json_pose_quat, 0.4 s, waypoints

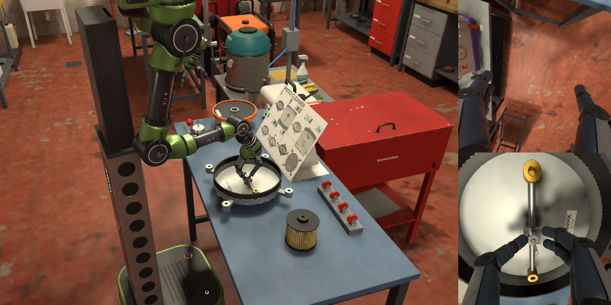R 342 -191 100, -12 0 -99, -99 4 12, 22, tips 0 -19 144, 12 20 146, -12 21 146. L 445 663 154, 12 11 -99, -99 -3 -12, 126, tips 0 75 145, 12 -74 147, -12 -74 147. Base. Camera -288 -1395 1099, 35 76 -55, 91 -42 -2
{"right": {"position": [0.342, -0.191, 0.100], "rotation": [0.044, 0.691, -0.720, -0.040], "gripper": 0.022, "thumb": [0.000, -0.019, 0.144], "index": [0.012, 0.020, 0.146], "middle": [-0.012, 0.021, 0.146]}, "left": {"position": [0.445, 0.663, 0.154], "rotation": [0.081, -0.717, 0.693, -0.004], "gripper": 0.126, "thumb": [0.000, 0.075, 0.145], "index": [0.012, -0.074, 0.147], "middle": [-0.012, -0.074, 0.147]}, "base": [0.000, 0.000, 0.000]}

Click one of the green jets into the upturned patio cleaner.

{"right": {"position": [0.343, -0.191, 0.100], "rotation": [0.042, 0.694, -0.718, -0.037], "gripper": 0.023, "thumb": [0.000, -0.021, 0.145], "index": [0.012, 0.020, 0.147], "middle": [-0.012, 0.020, 0.146]}, "left": {"position": [0.444, 0.662, 0.154], "rotation": [0.084, -0.717, 0.692, -0.005]}, "base": [0.001, 0.000, 0.000]}
